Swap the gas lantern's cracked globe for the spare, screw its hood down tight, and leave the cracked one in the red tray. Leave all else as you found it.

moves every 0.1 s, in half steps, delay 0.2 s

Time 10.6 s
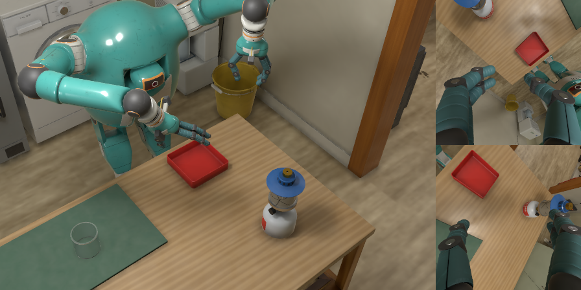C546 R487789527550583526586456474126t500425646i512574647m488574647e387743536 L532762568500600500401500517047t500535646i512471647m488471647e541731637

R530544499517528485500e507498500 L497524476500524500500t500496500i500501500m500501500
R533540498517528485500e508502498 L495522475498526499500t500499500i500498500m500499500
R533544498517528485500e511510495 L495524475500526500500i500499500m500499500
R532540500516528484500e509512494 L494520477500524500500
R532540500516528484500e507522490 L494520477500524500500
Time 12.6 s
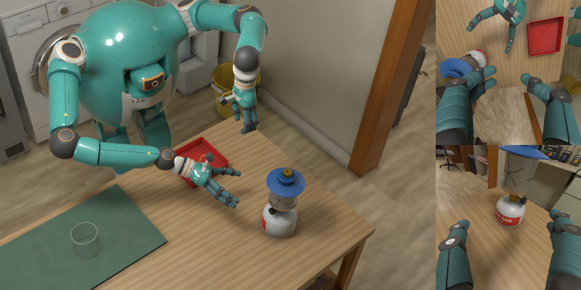C546 R526836526592535484490480403126t500425646i512574647m488574647e400800531 L527785544500600500455499589040t500529645i512473646m488473646e532744616

R543552498515524486500e545610580 L497506493500524500500
R530544502510520490500 L499506494500524500500
R522528503507514493500 L501506496500524500500
R512512501 L499502497500516500500
R504504501
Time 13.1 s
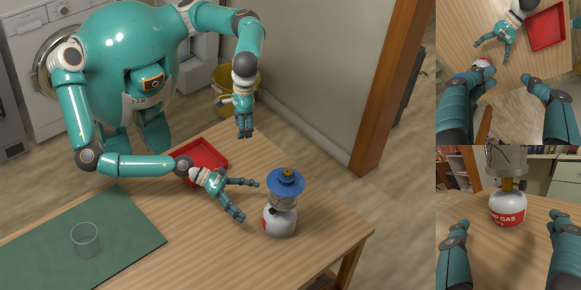C546 R537851525589527464464498407126t500425646i512574647m488574647e410831549 L527788541500600500480500598040t500529645i512473646m488473646e531746614

hold
hold
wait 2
R502498501
L500500500
hold
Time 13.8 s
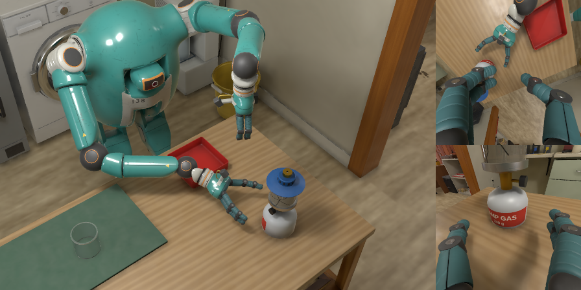C546 R539853525589526462461500408126t500425646i512574647m488574647e412834552 L527788541500600500487500599040t500529645i512473646m488473646e531747613

hold
R516504494
R534508487
R550510481e557494527
R560514476e569488533
R556514478e570478529
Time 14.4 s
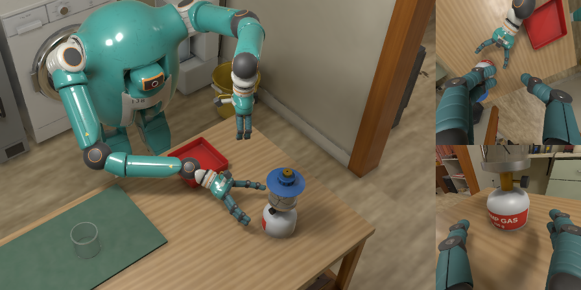C546 R543853524589526463461500408126t500425646i512574647m488574647e416833553 L527788541500600500487500599040t500529645i512473646m488473646e531747613

R548514480e565474526
R541510482e561472528
R535510485t500504500i500496500m500496500e557470530
R528508488t500505500i500495500m500495500e552470531
R520508492e544474528
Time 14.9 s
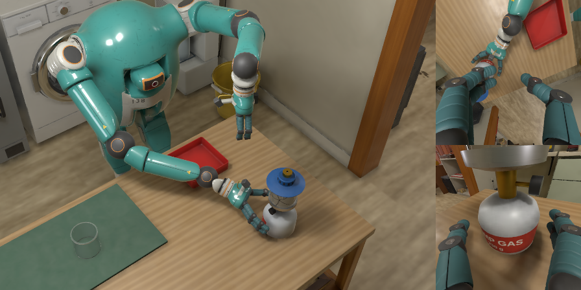C546 R557857518589526463461500408126t500425646i512574647m488574647e434827561 L527788541500600500487500599040t500529645i512473646m488473646e531747613

R509506497t500501500i500501500m500501500e525486517
R503502499t500508502i500494501m500494501e508494506
Rt500502500i500498500m500498500e502498501
Rt500506501i500495501m500495501
Rt500499499i500499499m500499499
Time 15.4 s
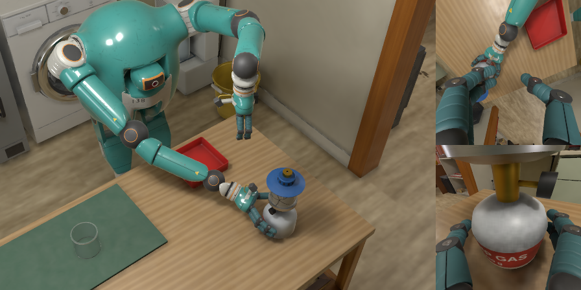C546 R562858516589526462461500408121t500431646i512569647m488569647e444822566 L527788541500600500487500599040t500529645i512473646m488473646e530747613

Rt500508499i500491499m500491499
Rt500508499i500490499m500490499
Rt500509499i500494500m500494500
Rt500504501
Rt500514503i500487502m500487502
Rt500526502i500477502m500476502
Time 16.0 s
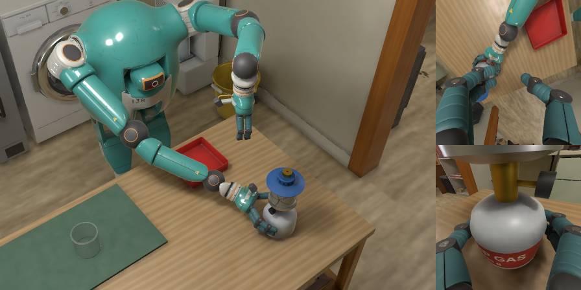C546 R562858516589526462461500408103t500439646i512560646m488560646e444822566 L527788541500600500487500599040t500529645i512473646m488473646e530747613

Rt500531500i500473501m500473501
Rt500534498i500472500m500471500
Rm500472500
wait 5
R499500497
hold
hold
R498490499
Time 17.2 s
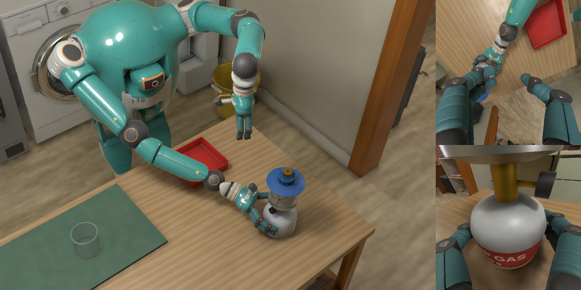C546 R562858516589526462461500408101t500441646i512558647m488559647e444821566 L527788541500600500487500599040t500529645i512473646m488473646e530747613

R498482499
R501476498
R503472502
R501480503
hold
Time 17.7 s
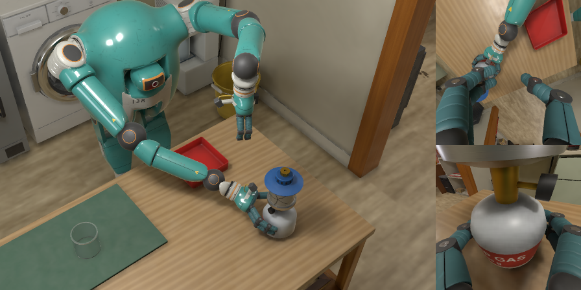C546 R561856515589526462461500408101t500441646i512558647m488559647e442821564 L527788541500600500487500599040t500529645i512473646m488473646e530747613

hold
hold
hold
hold
R499496504
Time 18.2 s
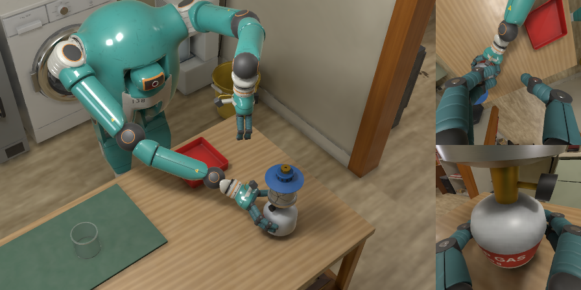C546 R562854516589526462461500408101t500441646i512558647m488559647e441821563 L527788541500600500487500599040t500529645i512473646m488473646e530747614

hold
hold
hold
R492496504498496499500
R484496509498492499500
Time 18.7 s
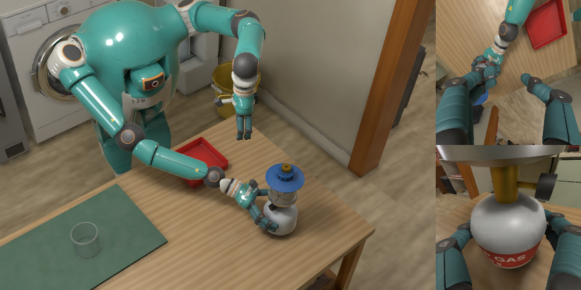C546 R562854516589526462461500408101t500441646i512558647m488559647e441821563 L527788541500600500487500599040t500529645i512473646m488473646e530747614

R473498515500488500500
R465496522500482500500
R456496528500478500500
R451496532500474500500
R450496534501472498500
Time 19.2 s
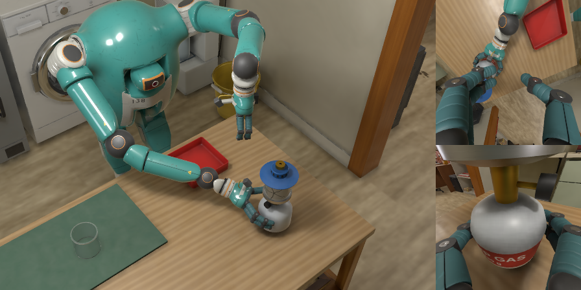C546 R558854519591526469468500405101t500441646i512558647m488559647e432823555 L527788541500600500487500599040t500529645i512473646m488473646e530747613

R448496532501472498500
R447496534500472500500
R448494532500472500500
R448494532500470500500
R448494532500470500500
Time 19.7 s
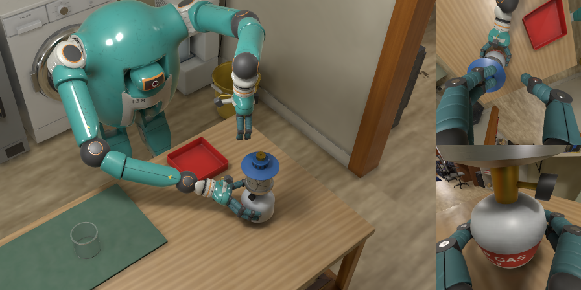C546 R544855528596526491491500400101t500441646i512558647m488559647e415819542 L527788541500600500487500599040t500529645i512473646m488473646e530747613

R452494530501474498500
R459494528501478498500
R466496520500482500500
R477496516500486500500e487492494
R486504510500492500500e493502500
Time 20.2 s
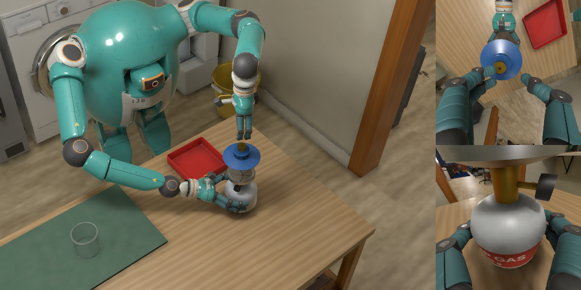C546 R530855537595526516516500401101t500441646i512558647m488559647e405811536 L527788541500600500487500599040t500529645i512473646m488473646e530747613

R493512507500494500500e499508502
R496512502e503508502
R497514501
R500504500
hold
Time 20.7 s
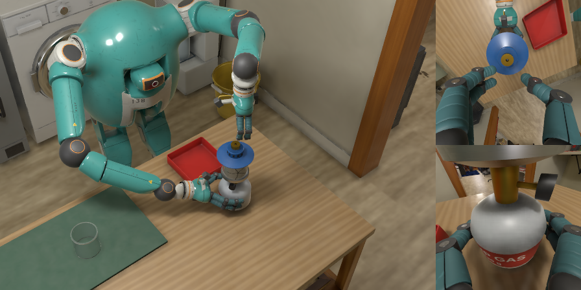C546 R526857541593526525526500403101t500441646i512558647m488559647e403812535 L527788541500600500487500599040t500529645i512473646m488473646e530747613

hold
hold
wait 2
R499496497
hold
hold
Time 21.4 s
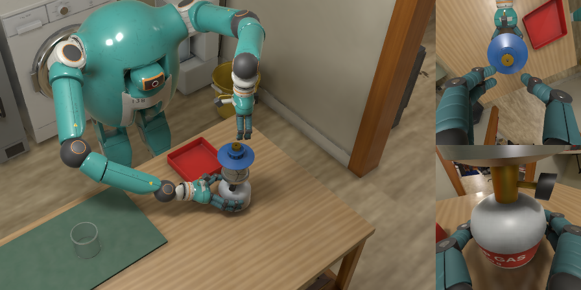C546 R526858541593526525526500403101t500441646i512558647m488559647e403812536 L527788541500600500487500599040t500529645i512473646m488473646e530747613

hold
R499498502497500501500 L499504502
R497498501494500501500 L499508502
R497500501 L499514502
R500502500499500502500 L497516501
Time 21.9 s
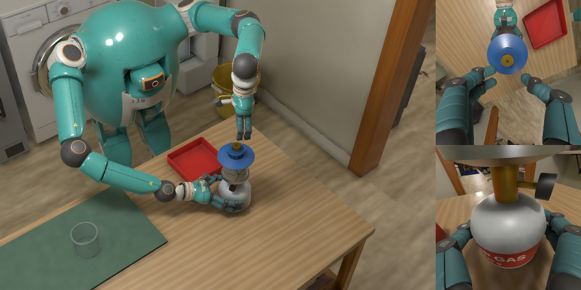C546 R526858540593526525526499403101t500441646i512558647m488559647e404812536 L527789541500600500487500599040t500529645i512473646m488473646e531747614

R500506500 L497518501
R499510502 L498516499
R497514501 L500514500
R497516501 L500508500
L500504500
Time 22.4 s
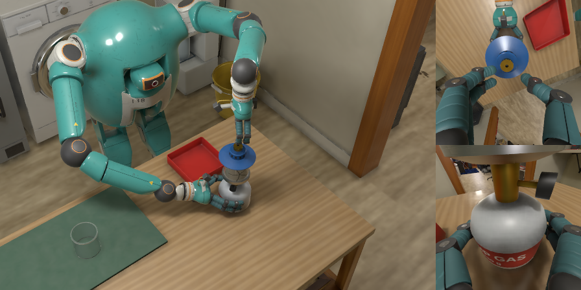C546 R526859540593527525526499403101t500441646i512558647m488559647e404812536 L526793541500600500487500599040t500529645i512473646m488473646e532749614

hold
hold
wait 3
L503496499
hold
L500496500
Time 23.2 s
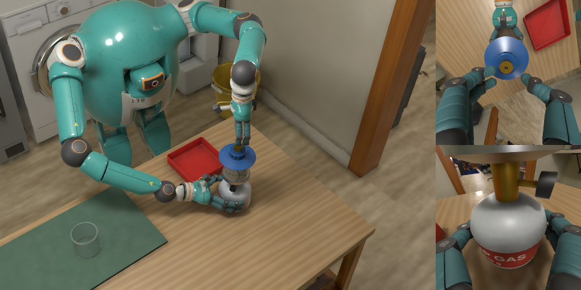C546 R526859540593527525526499403101t500441646i512558647m488559647e404812536 L526794541500600500487500599040t500529645i512473646m488473646e533749614

hold
hold
hold
L499516497t500498500i500501500m500501500
L498532496500502500500t500490498i500507499m500507499
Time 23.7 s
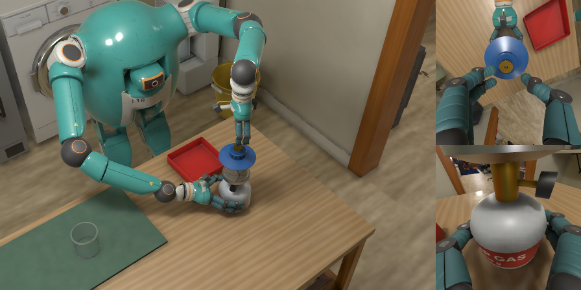C546 R526859540593527525526499403101t500441646i512558647m488559647e404812536 L526794541500600500487500599040t500529645i512473646m488473646e533749614

L498538496t500497500i500502500m500502500
L501532496497502501500t500489497i500509498m500509498
L501528498t500503501i500499501m500499501
L500524500
L500514500i500496501m500496501
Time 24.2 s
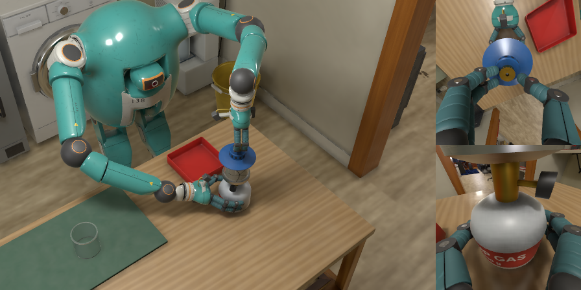C546 R526859540593527525526499403101t500441646i512558647m488559647e404812536 L526801540500600499488501599025t500521644i512479646m488479646e534752614

hold
hold
Lt500496500i500505500m500505500
Lt500488500i500512500m500512500
Lt500488500
Lt500492498i500506498m500506498
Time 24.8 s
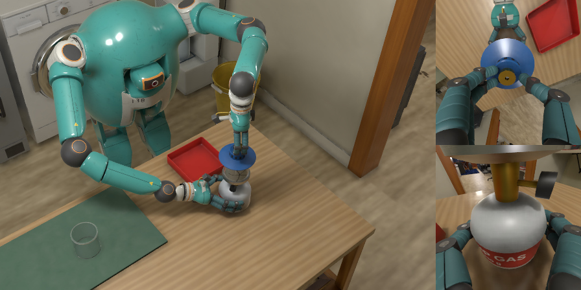C546 R526859540593527525526499403101t500441646i512558647m488559647e404812536 L525804540500600499488501599033t500525645i512476647m488476647e536754614

Lt500484492i500512494m500513494
Lt500474485i500520490m500521490
Lt500474485i500521490m500521490
Lt500474485i500521490m500521490
hold
